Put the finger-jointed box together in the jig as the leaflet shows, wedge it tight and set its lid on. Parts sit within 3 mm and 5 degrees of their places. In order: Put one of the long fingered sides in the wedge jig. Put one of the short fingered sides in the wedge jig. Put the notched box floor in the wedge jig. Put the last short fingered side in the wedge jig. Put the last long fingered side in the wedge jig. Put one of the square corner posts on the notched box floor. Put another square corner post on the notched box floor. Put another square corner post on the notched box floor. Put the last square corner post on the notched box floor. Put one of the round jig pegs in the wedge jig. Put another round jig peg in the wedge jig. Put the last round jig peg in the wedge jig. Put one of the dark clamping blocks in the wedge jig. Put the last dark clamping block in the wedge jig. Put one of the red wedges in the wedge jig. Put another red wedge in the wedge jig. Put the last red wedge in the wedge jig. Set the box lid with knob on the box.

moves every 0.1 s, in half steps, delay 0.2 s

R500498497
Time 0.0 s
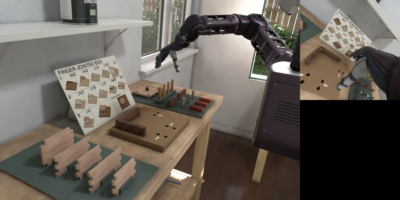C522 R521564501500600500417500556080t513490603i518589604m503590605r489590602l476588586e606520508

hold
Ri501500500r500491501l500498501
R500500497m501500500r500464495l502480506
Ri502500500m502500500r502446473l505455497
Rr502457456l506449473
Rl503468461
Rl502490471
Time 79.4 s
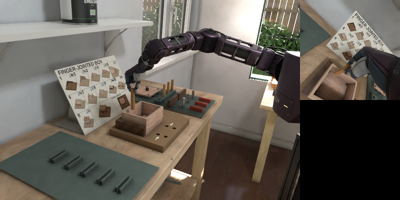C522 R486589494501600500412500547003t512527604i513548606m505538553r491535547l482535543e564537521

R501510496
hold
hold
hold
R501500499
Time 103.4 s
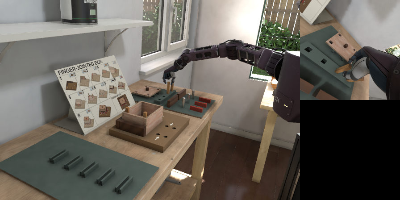C522 R533615610503600506412500548013t513521604i513558605m505537562r492534555l482533550e612554570

Rt500504500i500496500
Ri500496500
Rt500504500i500496500
Rt500504500i500496500
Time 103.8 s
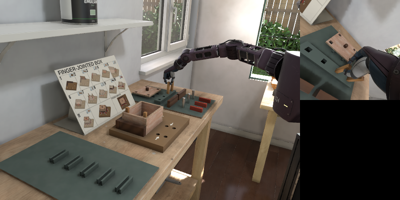C522 R534615610503600506412500548006t513526604i513554605m505537562r492534555l482533550e612554570

Rt500504500i500495500
Rt500502499i500497499
Rt500508497i501492497m500500498r500500499l500500499
Rt501514495i502487495m500500497r500500497l500500498
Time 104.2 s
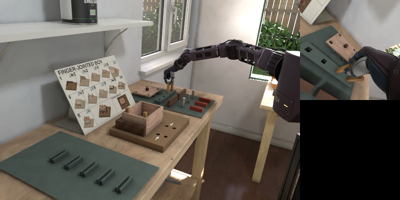C522 R534614610503600506412500548004t513528605i513551606m505537562r492534555l482533550e612554570

R501490499t501515495i502487495
R500472497i503486495m500500497l501500498
R501442496r500500498l501500498
R501412496t502514495i502486495m500500497r500500498
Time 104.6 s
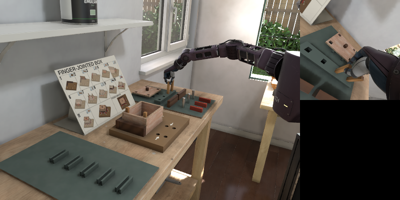C522 R533613610503600506412500548002t512529604i513550605m505537559r492534552l482533548e613553571

R500392492r500500498l500500498
R496388484
R489402463m500500498r500500498l500500498
R477428436
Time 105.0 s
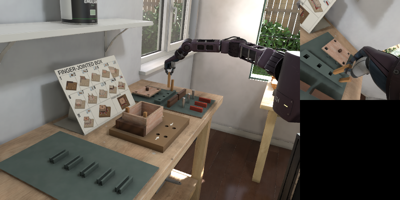C522 R533594609503600506412500548002t512529604i513550605m505537557r492534550l482533546e615550571

R467454409
R460478396m500500498r499501499l500501499
R459492389
R459498389
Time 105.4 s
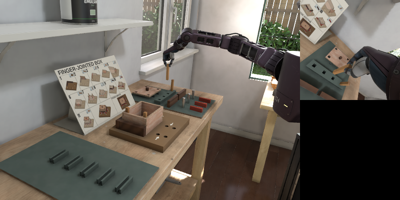C522 R527584594503600506412500548002t512529604i513550605m506537555r492534548l482533544e613547570

R459498386500498500500e462480484
R459498386m500501499r500501499l500501499e454472478
R461498388
R461498388
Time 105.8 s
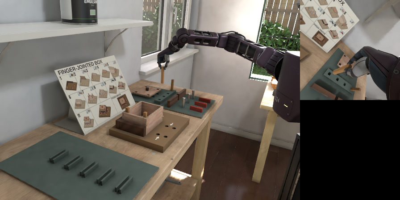C522 R519583573503600507412500548002t512529604i513550605m506537553r491535548l482534544e606543567

R459496389
R458496388
R461498388
R461496388500498500500e439476448
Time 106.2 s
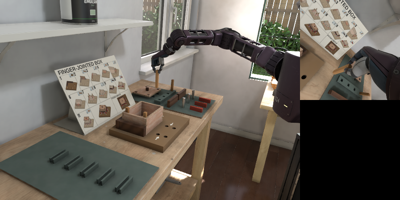C522 R512583554503600506412500548002t512529604i513550605m506538553r492535547l482535543e598540563

R461496388e436474440
R459496386e437466430
R462500392e442474428
R465502403e449484433
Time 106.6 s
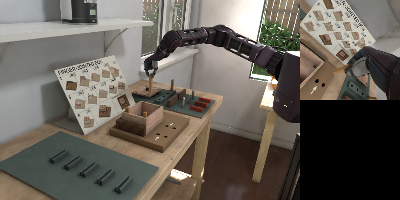C522 R504583532503600507412500547002t512529604i513550605m506538553r492535547l482535543e585535552

R476518429
R486540463
R497554491
R504552507
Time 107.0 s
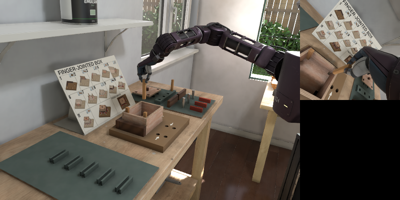C522 R497587515503600507412500547002t513529604i513550605m506538553r492535547l482535543e574533539

R504538507
R504518501
hold
R503498497
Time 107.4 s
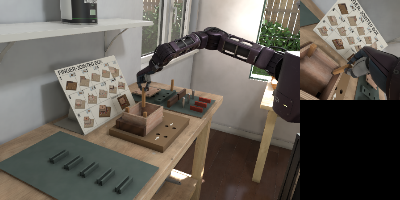C522 R497595517503600506412500547002t513529604i513550605m506538553r492535547l482535543e573537539

hold
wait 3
R504498499
hold
hold
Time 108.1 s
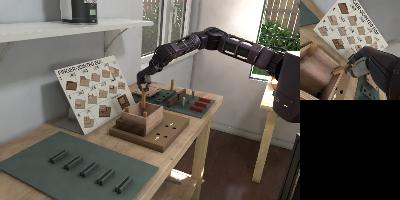C522 R497595517503600506412500547002t513529604i513550605m506538553r492535547l482535543e573537540

hold
hold
R500502500
R500506500
R501510501501498501500
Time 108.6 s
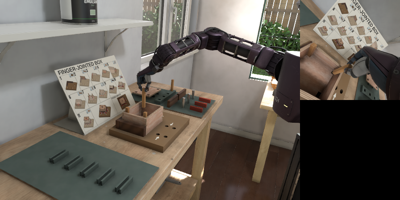C522 R497595517503600506412500547002t513529604i513550605m506538553r492535547l482535543e573538540

R501510501
R501510501501500501500
R501510501501500501500
R501510501
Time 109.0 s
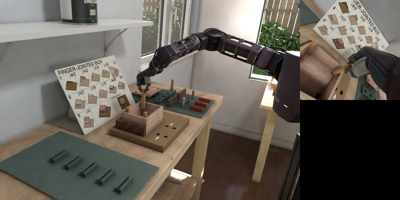C522 R497597518502600507411499546002t513529604i513550605m506538553r492535547l482535543e573539540

R501510501500500503500
R500510503501500504500
R501510501
R501510501
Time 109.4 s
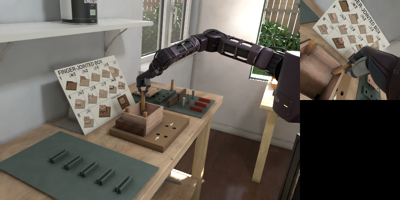C522 R497599518501600508411497546002t513529604i513550605m506538553r492535547l482535543e573540541

R501510501501500501500
R500510503e500502500
R503510503501500501500e500500500
R501508501501500501500
